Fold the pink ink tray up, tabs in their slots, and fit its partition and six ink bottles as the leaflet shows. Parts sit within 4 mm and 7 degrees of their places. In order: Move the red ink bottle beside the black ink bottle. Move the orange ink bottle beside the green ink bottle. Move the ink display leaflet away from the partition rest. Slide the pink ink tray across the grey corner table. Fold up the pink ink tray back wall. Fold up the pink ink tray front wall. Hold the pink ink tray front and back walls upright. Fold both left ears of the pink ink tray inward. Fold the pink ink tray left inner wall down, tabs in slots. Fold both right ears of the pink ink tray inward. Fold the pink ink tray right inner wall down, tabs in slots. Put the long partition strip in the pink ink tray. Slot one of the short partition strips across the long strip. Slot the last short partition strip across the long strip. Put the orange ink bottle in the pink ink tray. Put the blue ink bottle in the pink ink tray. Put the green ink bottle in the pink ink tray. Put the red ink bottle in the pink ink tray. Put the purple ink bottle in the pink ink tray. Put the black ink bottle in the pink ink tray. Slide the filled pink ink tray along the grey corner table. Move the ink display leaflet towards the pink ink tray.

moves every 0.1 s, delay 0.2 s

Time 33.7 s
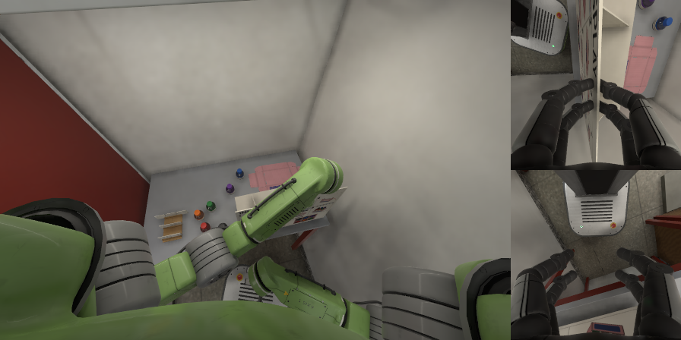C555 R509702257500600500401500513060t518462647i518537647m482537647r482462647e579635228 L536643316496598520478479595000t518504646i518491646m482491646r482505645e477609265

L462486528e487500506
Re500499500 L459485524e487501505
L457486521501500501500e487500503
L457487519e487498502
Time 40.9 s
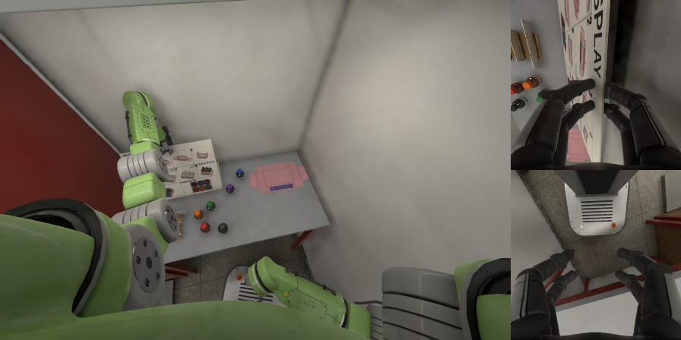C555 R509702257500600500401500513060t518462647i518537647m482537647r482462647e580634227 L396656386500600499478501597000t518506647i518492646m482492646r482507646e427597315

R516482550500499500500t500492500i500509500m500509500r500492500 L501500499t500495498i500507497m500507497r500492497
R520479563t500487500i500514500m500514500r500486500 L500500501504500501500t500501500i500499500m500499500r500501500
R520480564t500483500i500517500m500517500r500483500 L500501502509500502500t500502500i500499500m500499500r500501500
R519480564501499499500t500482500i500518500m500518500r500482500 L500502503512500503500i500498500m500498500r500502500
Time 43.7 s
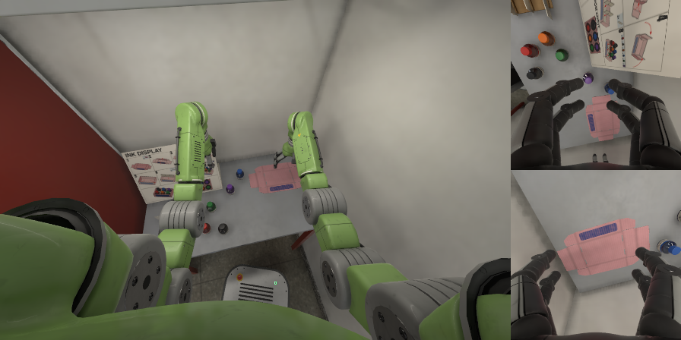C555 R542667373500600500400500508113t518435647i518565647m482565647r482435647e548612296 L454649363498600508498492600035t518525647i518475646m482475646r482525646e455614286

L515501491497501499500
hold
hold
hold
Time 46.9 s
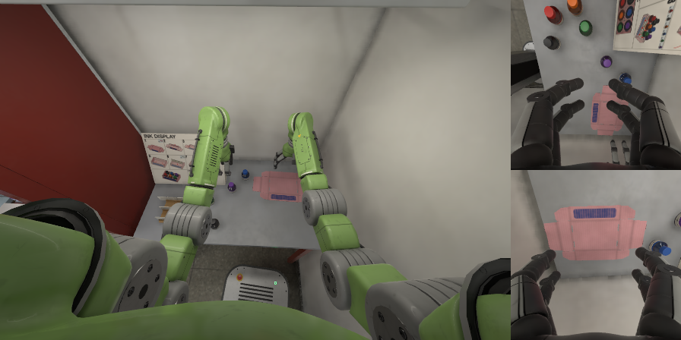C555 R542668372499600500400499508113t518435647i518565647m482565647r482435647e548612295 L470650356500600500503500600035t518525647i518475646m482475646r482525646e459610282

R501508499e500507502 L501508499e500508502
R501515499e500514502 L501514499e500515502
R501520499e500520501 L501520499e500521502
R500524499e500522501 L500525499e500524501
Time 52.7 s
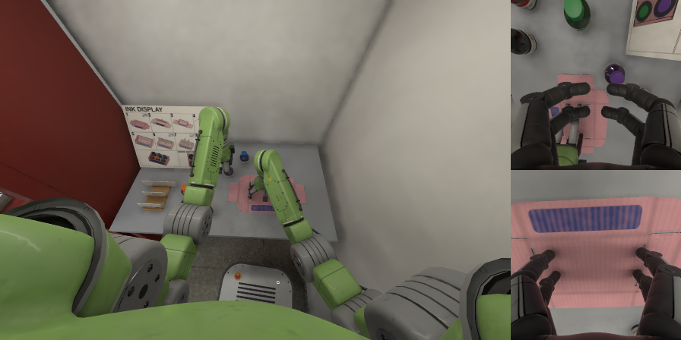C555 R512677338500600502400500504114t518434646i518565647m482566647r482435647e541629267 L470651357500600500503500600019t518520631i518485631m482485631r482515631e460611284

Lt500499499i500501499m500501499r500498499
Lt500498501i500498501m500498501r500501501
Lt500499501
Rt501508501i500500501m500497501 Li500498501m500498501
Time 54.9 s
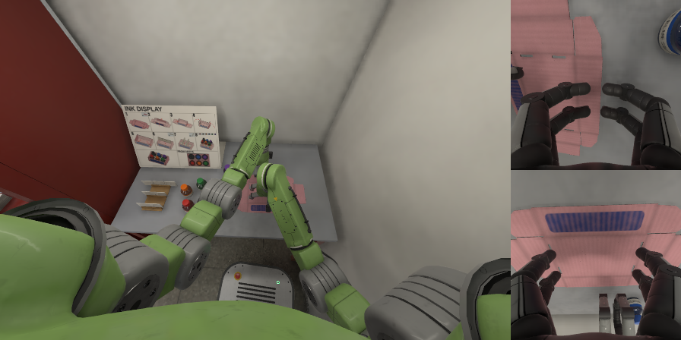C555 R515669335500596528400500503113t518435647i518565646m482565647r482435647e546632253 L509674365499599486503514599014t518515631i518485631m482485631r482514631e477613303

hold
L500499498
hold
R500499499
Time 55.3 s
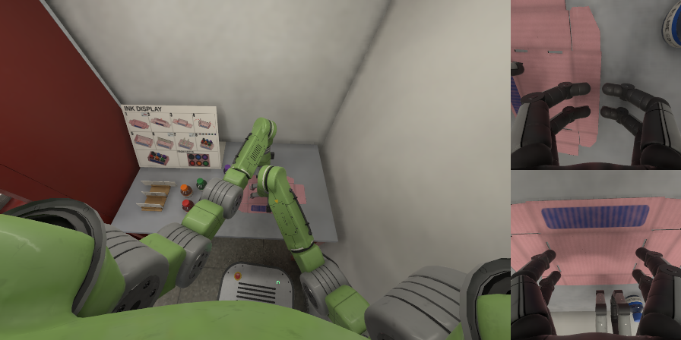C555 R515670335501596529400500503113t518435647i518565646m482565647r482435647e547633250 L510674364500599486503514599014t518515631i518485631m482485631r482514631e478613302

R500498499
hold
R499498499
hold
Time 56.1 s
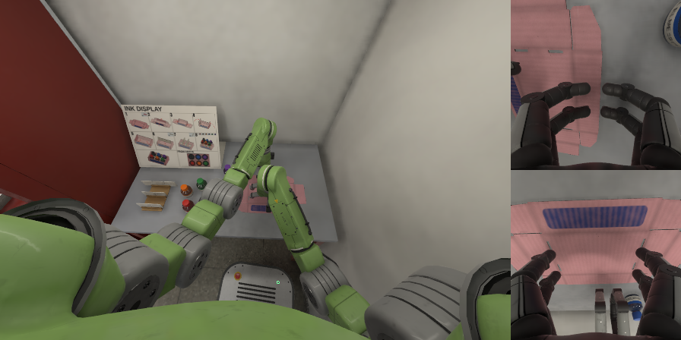C555 R515669335501596529400500503113t518435647i518565646m482565647r482435647e547633251 L510674364500599486503514599014t518515631i518485631m482485631r482514631e478613302

R500516500 L500513499501500500500
R501513500 L501511499
R500511501500500500500 L500508499
R501514501 L500505499
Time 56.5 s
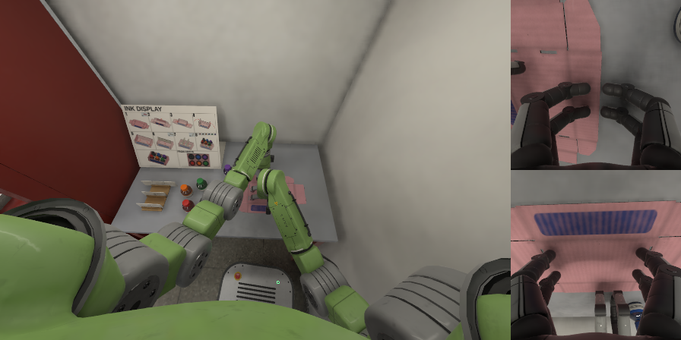C555 R515675336501596529400500503114t518435647i518565646m482565647r482435647e547635250 L510679364499599486503514599014t518515631i518485631m482485631r482514631e478615302

R501516502i500500501 L500504497r500501500
R502517503i500501501 L500504496
R502517504 L499504495
R502517504t500503501 L499503495498500500500
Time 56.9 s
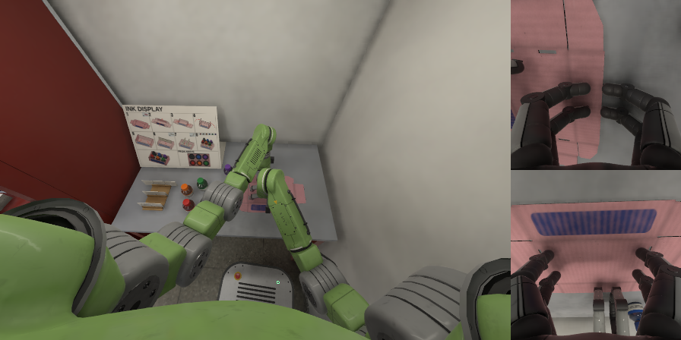C555 R515675338500596529400499503115t518433646i518564646m482565647r482435647e547635253 L510681365500599487503513599013t518515630i518485631m482485631r482515630e478616304

R502517504t500504501 L499499494496500500500
R503517504i500501502 L500495493494499500500r500497500
Rt499505502i500500502 L500493494494499500500t500495499
Rt498506503 L500494494494500500500t500493497r500493497
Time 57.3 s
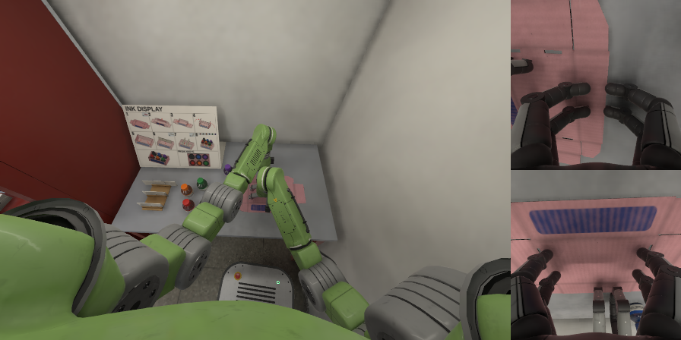C555 R514675338500596528400500503118t520432645i518566646m482565647r482435647e546635254 L510680363500599486503514599018t518520633i518485631m482485631r482520632e478617302

Rt498507503i500497502 L500495494495500500500t500491496r500491496
Rt498508503i500496502 L500495493496500500500t500490495r500490495
Ri500495502 L500495491496500500500t500492495i500502499m500502499r500492495
Rt498509503 L499495489495500500500i500505498m500505498r500491496
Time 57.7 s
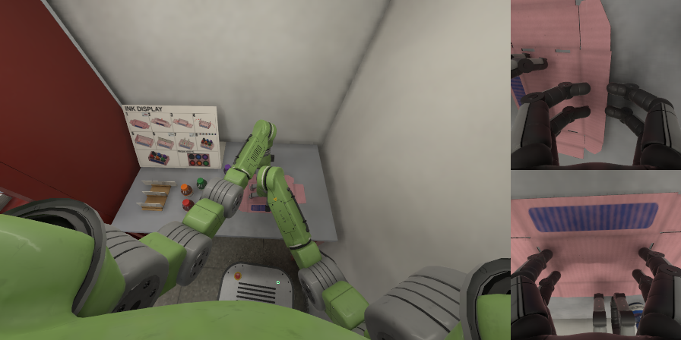C555 R515675338501596528400500503121t519432646i518568646m482565647r482435647e546635254 L510676362500598480502520598020t518521633i518485631m482485631r482521633e479613304

Rt498510503i500494502 L499497488495499500500i500506497m500506497
R502517500t498511503i500493502 L500501492t500495499i500504498m500504498
R502517499i500492503 L500509504500500501500r500495499
R502517498t499512503 L500516513503500500500t500497500r500496499
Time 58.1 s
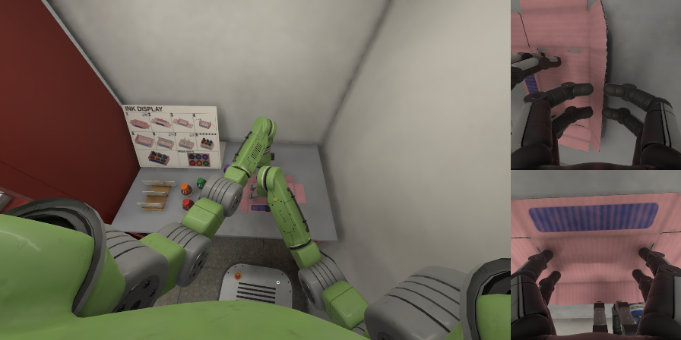C555 R515675339501596528400500503121t518432646i518569646m482565647r482435647e546635254 L510672360500597477502523597010t518516629i518490629m482490629r482515629e479611305

Ri500491503 L500518514504500500500t500497500i500502499m500502499r500495499
Rt500513503i500490503 L500515510t500498500i500502500m500502500r500497500
R501517498i500489503 L500512504t500499501i500501501
Rt500514503i500488503 L499510500501500500500t500503502i500493503m500493503r500504503
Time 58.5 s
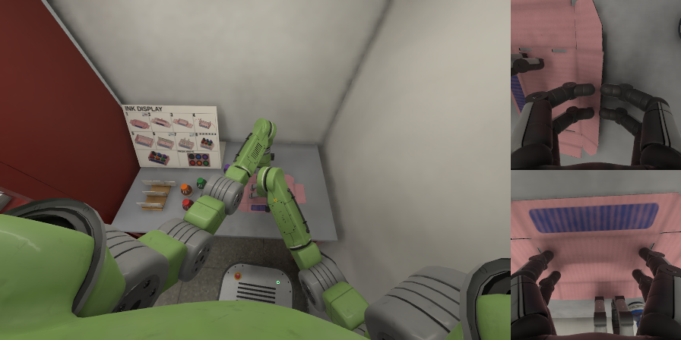C555 R515675338501596529400500504120t517432646i518569646m482565647r482435647e546635253 L510677364499598480502520598005t518512628i518491628m482491628r482512628e479612306

R501517499 L499507497
Rt500515503i500487503 L500504496t500503501i500492502r500504502
R502517500i500486503 L500501495t500502501i500497501
Rt501516503 L500501495499500500500r500501501
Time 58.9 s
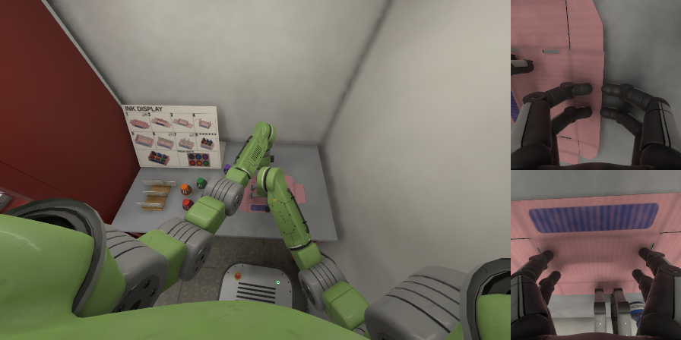C555 R515675338501596529400500504120t518432646i518569646m482565647r482435647e546635253 L510680364499598482502518598012t518515630i518487630m482487630r482515630e479614306

Rt501517503i500485503 L499499495497500500500
Ri500484504 L500497495495500500500t500497499r500497500
Rt500517503i500483504 L500495494
R501516498t500518503i500482504 L500494492496500500500t500495498r500494498
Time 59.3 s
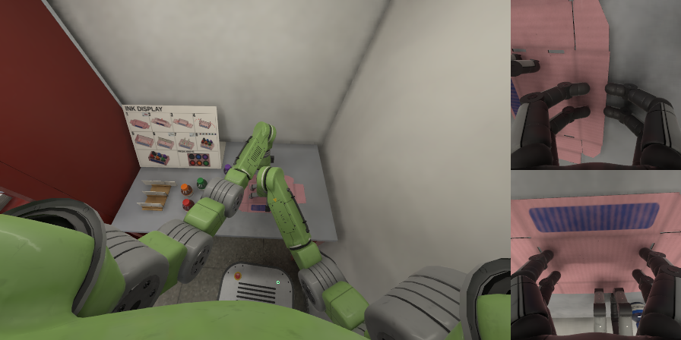C555 R515675338501596529400500503121t518432646i518569645m482565647r482435647e546635254 L510679363500598480502520598018t518519632i518485631m482485631r482519632e479614305

R501514497i500481504 L500493488495500500500t500494497
R501512496t500519503i500480504 L499493484493500500500t500493497r500492497
L499494479491500501500t500492497r500492497
Rt500520503i500479504 L500496476489500501500t500492498r500492498
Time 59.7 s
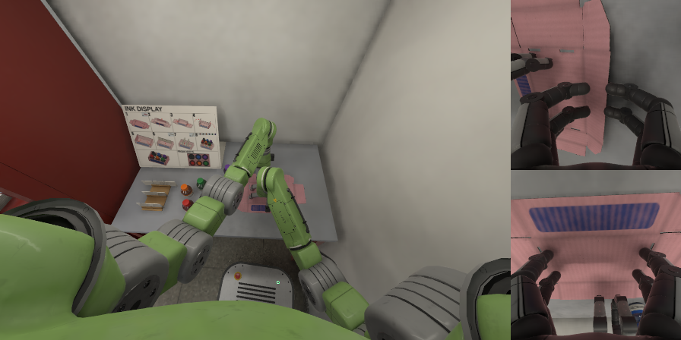C555 R515675338501596528400500503120t518432646i518569645m482565647r482435647e546635253 L510675360500597476503524597018t518519632i518485631m482485631r482519632e479612305

Ri500479504 L500501476488500501500r500493499
Ri500478504 L499502481488500500500r500496500
Rt501520503 L499500486489500500500r500498501
Ri500477505 L499501489491500500500t500499500
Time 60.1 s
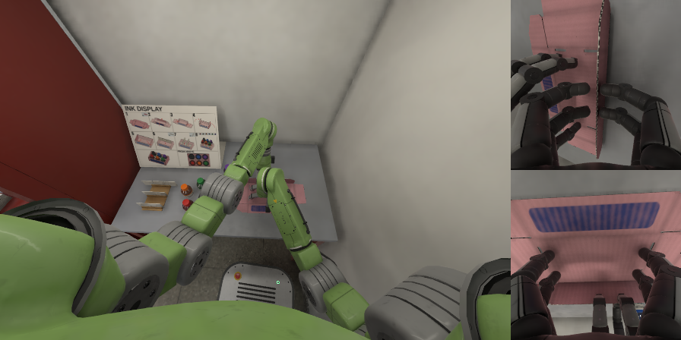C555 R515675338501596529400500503118t518434646i518568645m482565647r482435647e546635253 L510673352499593463502537593011t518512629i518485631m482485631r482512629e479609305

R501512497 L500501493494500501500t500501500r500499500
Ri500476505 L500500497t500503501
Ri500476504 L500500499500500500500t500504501r500499500
Ri500476504 L500500499
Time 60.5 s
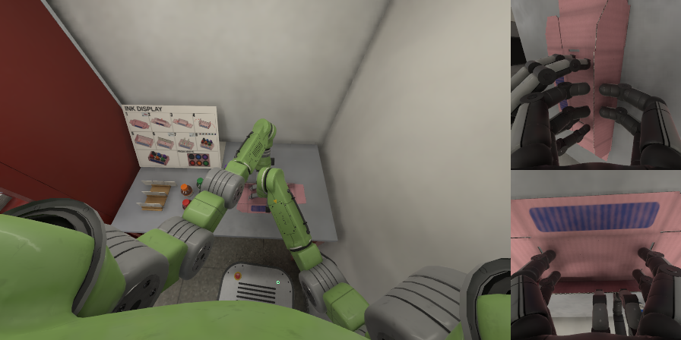C555 R515675337501596529400500503115t518436647i518567646m482565647r482435647e546635252 L509673348499588453502547588011t518512630i518485631m482485631r482513630e480606308

Lr500501500
Ri500476503
Ri500476503 L500499502501500500500
Rt502517502i500476503 L500494508505500500500
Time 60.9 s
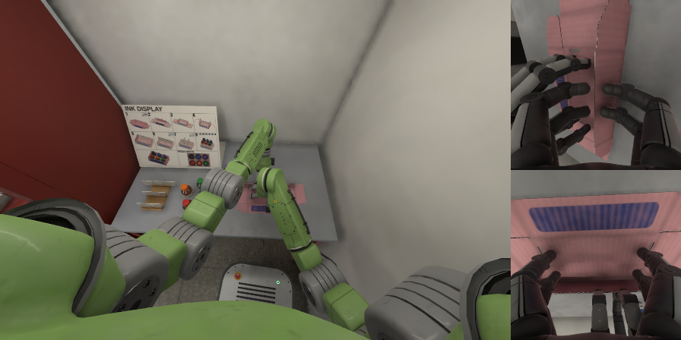C555 R515675338501596529400500503114t518436647i518566647m482565647r482435647e546635252 L510673348499589454502546589014t518515630i518485631m482485631r482514630e480606308

R502512497 L500488514509500500500
Ri500477503 L501483516512500500500
R501511497t501515502 L501484520513500500500r500501500
L503495536511500500500
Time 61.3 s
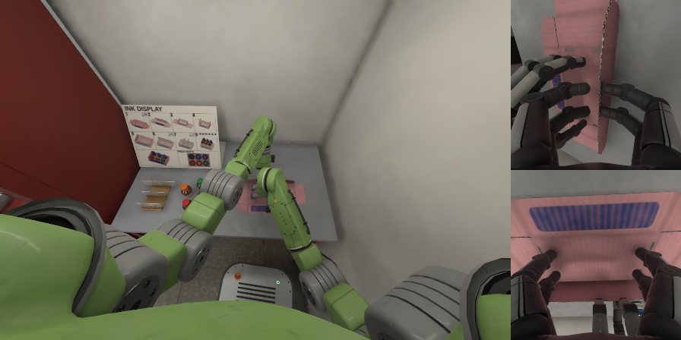C555 R515675337501596529400500502110t518437647i518564647m482565647r482435647e546635252 L510669352499592461502539592014t518515630i518485631m482485631r482515631e479606307

R501507496t501513502i500480503e502502496 L503506552508500499500e509488533
R502498495t501511502i500482503 L497508560508500499500
R502487495t501507501i500486502 L488505550508500499500
R501476497t501501500i500492501 L478496521508500500500
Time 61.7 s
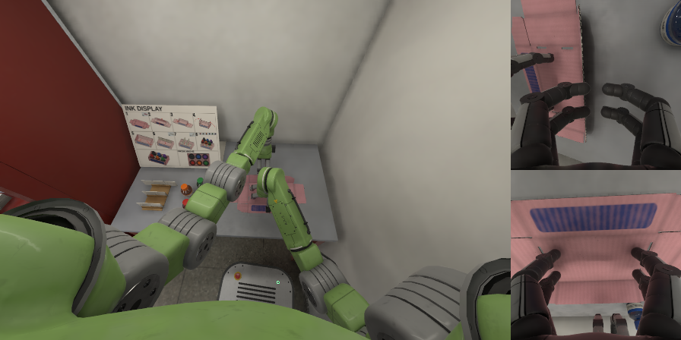C555 R515674337500596529400500502097t519444648i518557648m482565647r482435647e547634252 L510668369499597474502526597014t518515630i518485631m482485631r482515631e481603312

R499468497t499489499i500511499 L471490492508500500500
R502471500499494498500t499487498i500517497 L468488473507500499500e477535461
R512479511496480494500t499489498i500517497 L471488462507500499500
R522486523494468491500 L475490455506500500500
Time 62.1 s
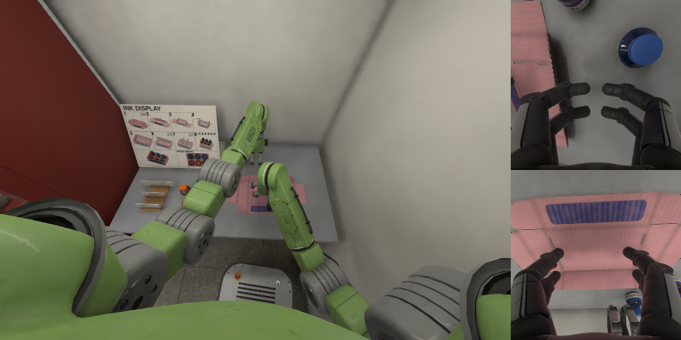C555 R515664335500596529400500502091t519443649i518551650m482565647r482435647e546632250 L501666374499599484502516599014t518515630i518485631m482485631r482515631e477603313

R527490530492459490500i500505499 L479494447505500501500
R529488533491455490500 L483494442505500501500
R530487532491453492500t500499500 L491498437506500501500
R530485531492452493500 L498501435506500501500
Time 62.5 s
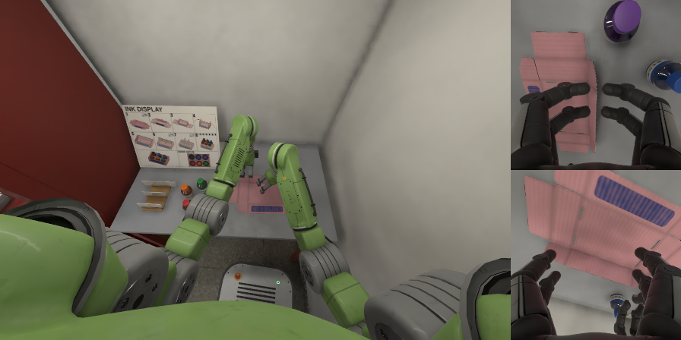C555 R524660345500598520411509455112t519436647i518564647m482565647r482435647e545625261 L492663356500600495502505600014t518515630i518485631m482485631r482515631e469617292

R529485531492452495500 L510509437506501500500
R528486532492452496500 L521516442506501500500
R525486533492452497500 L533524452506500500500
R519486531492451499500 L540527463505500500500
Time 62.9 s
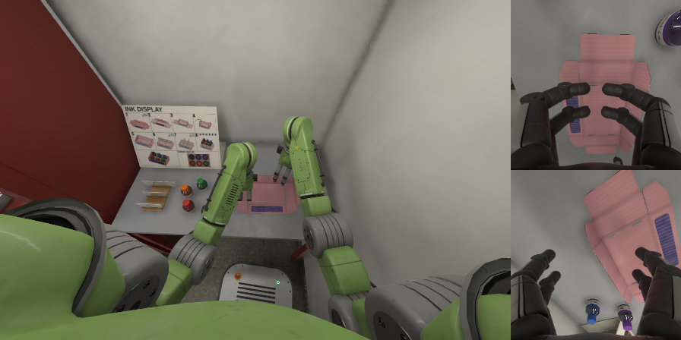C555 R536654358499600507459506409113t519435647i518564647m482565647r482435647e547613278 L493665332501600506502494600014t518515630i518485631m482485631r482515631e462625265

R500494513492451501500 L535523476504500500500
R479504492492452502500 L525516486503500500500
R466512476493452504500e486500496 L512508492
R464513473493452506500e486506494
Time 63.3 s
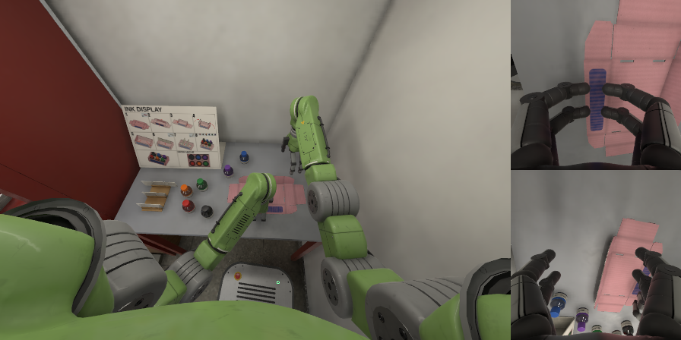C555 R540651366499600493527493404114t519435647i518564647m482565647r482435647e548597293 L506674319499599514502486599014t518515630i518485631m482485631r482515631e458633254

R466516472492452507500e487509496 L500500498
R468517474491453509500e487508497 Le500498500
R469519474491453511500e488509498 L501501500
R471519475491455512500e488507498
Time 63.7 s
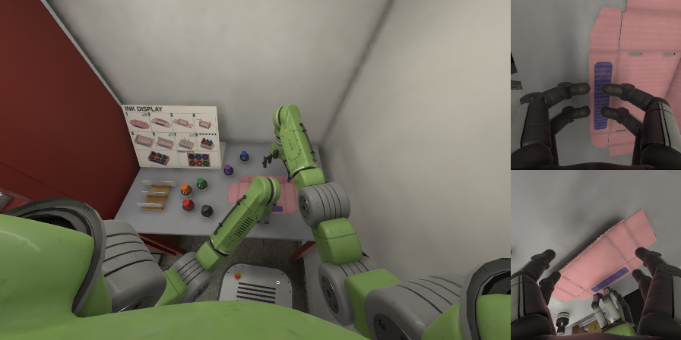C555 R526656356500598482582490444113t519435647i518564647m482565647r482435647e543598292 L509675318500599514502486599014t518515630i518485631m482485631r482515631e459634255

R479515480494468509500e491506498
R489507489497483505500e496504499
R496502495499493502500
hold
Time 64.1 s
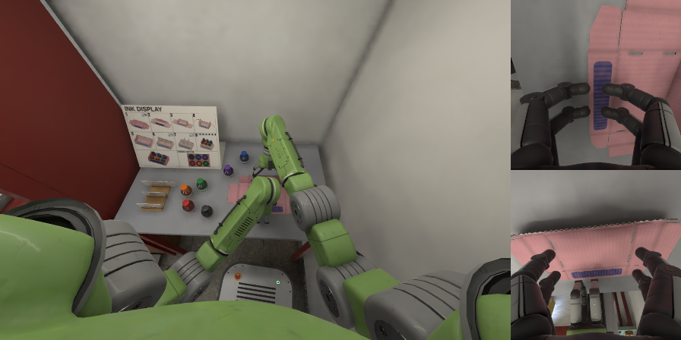C555 R516663347500596471600499494113t519435647i518564647m482565647r482435647e538601290 L509675318500599514502486599014t518515630i518485631m482485631r482515631e459634254

hold
hold
hold
R500509498 L500502498
R500520498 L500506498
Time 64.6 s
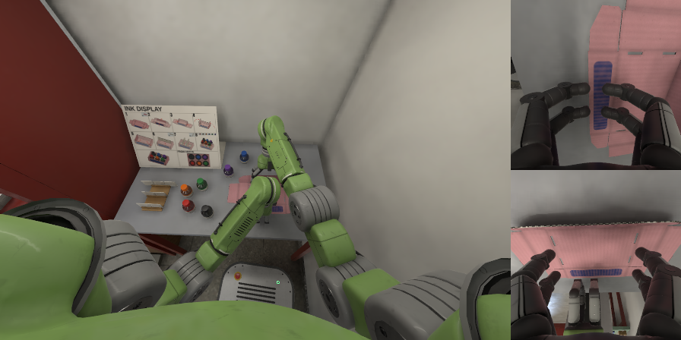C555 R515663346500596471600500498113t519435647i518564647m482565647r482435647e537601290 L509675318500599514502486599014t518515630i518485631m482485631r482515631e459634254

R499526497500500501500 L500508497500499499500
R499524498 L500508497
R500519498 L500508498
R500514498 L500509499
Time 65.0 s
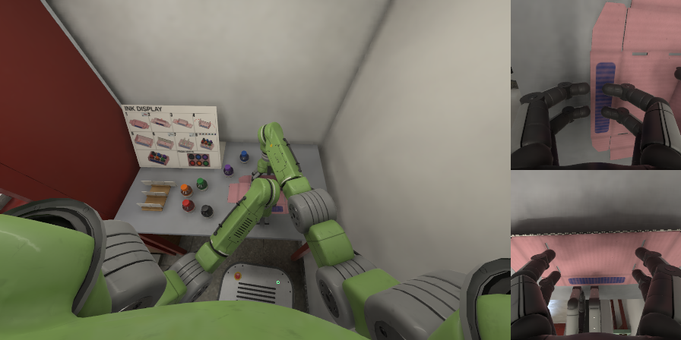C555 R515671346499595470600500498113t519435647i518564647m482565647r482435647e537605290 L509677317501599514501486599014t518515630i518485631m482485631r482515631e458635254

R500511497 L500508499
R501513495500499500500 L500507499
R501515494 L501504502
R501517494 L500503505
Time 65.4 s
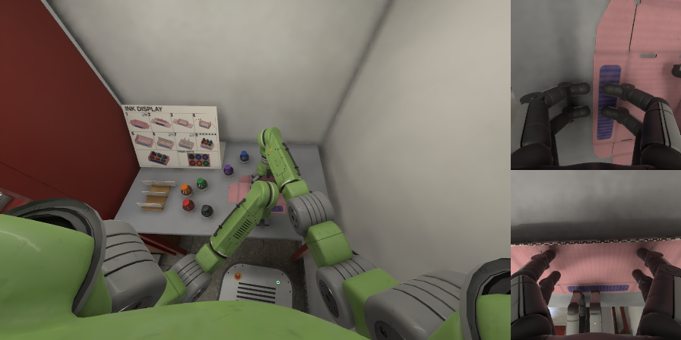C555 R515675346499596472600500497115t518435647i518566646m482565647r482435647e537609291 L509681318501599514501486599014t518515630i518485630m482485630r482515631e458636254

R502517493 L500503507
R502517492i500497501 L500502508
L500498507502500500500
R502517491i500497502 L500494507504500500500i500499502
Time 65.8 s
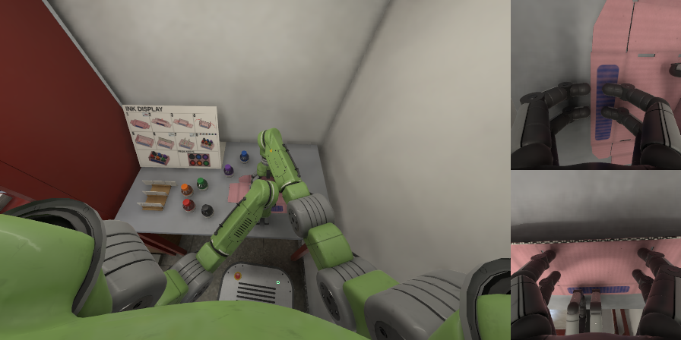C555 R515676347499597474600500498115t518435646i518567646m482565647r482435647e538610291 L509681320501599514501486599013t518515630i518486630m482485630r482515631e458636256

Ri500496502 L500492507505500500500i500501501m500501501
L500491506505500500500
Ri500496502 L500491506505500500500i500505498m500505498
Ri500496503 L500491506504500500500i500507497m500507497
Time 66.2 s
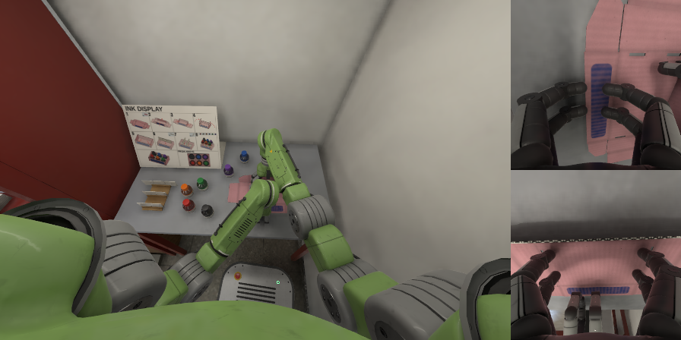C555 R515675347499597475600501498115t519435646i518567646m482565647r482435647e538610289 L509679321501598518501482598019t518515630i518480633m482480633r482515631e458636255

Ri500495503 L500491508503500500500m500508496
Rt499499500 L500491509503500500500i500509496m500509495
L500491511503500500500i500510495m500510495
Ri500495502 L500493510503500500500i500511495m500511495
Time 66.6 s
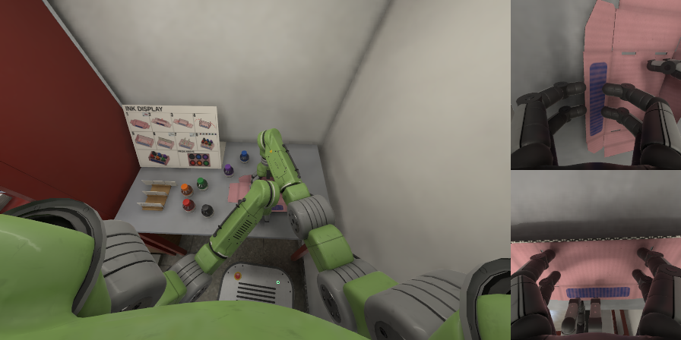C555 R515675347499597475600500498115t519435646i518566646m482565647r482435647e538610290 L509676322501597523501477597020t518515630i518479633m482479633r482515631e458636255

R502517494i500494502 L500502501500500500500i500511496m500511495
R502517495t499500501 L500511490496500501500i500510497
Rt499500501 L499515487495500501500i500506499m500506498
L500513491496500500500i500501501m500500501
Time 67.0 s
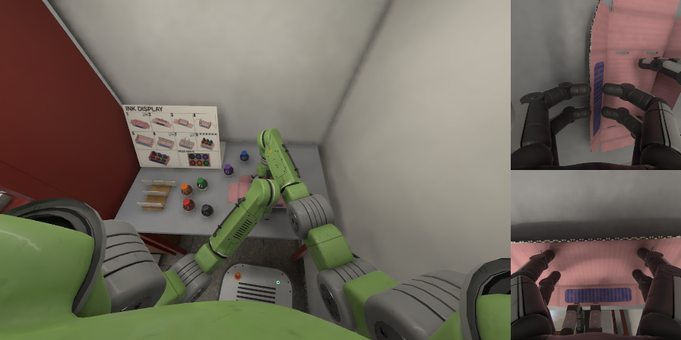C555 R515675347500597475600500498116t518434646i518566646m482565647r482435647e538610290 L509674322501597524501476597012t518515630i518487628m482488628r482515631e458635255

L500511496i500495502m500495503
Rt500501501i500493502 L500510501i500494502m500494503
R502517493t501501501 L500507504i500495502
R502517492 L501504506
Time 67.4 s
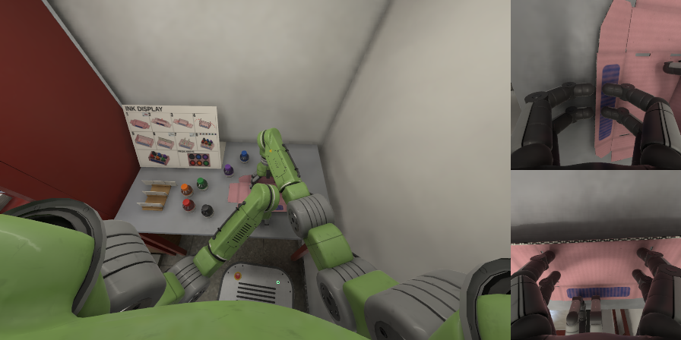C555 R515675347500597474600500497116t517434646i518566646m482565647r482435647e537610290 L509679318500598520501480598010t518515630i518489629m482488629r482515631e457636253

Ri500493503 L500502506
L500500506
Rt501502501 L500498505502500500500
Ri500492503 L500496505504500500500
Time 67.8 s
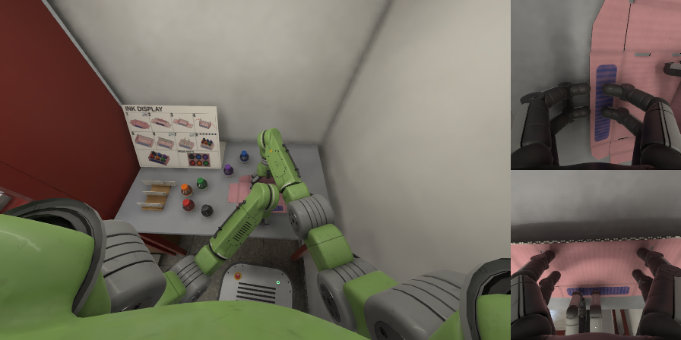C555 R515675347499597475600500498116t518434647i518566646m482565647r482435647e538610290 L509680320501598519501481598014t518515630i518485630m482485630r482515630e457637254

L500493506504500500500
R502517493 L500491508503500500500
R502515495 L500490512504500500500i500503499
R502513496i500491502 L500490515505500500500m500504499
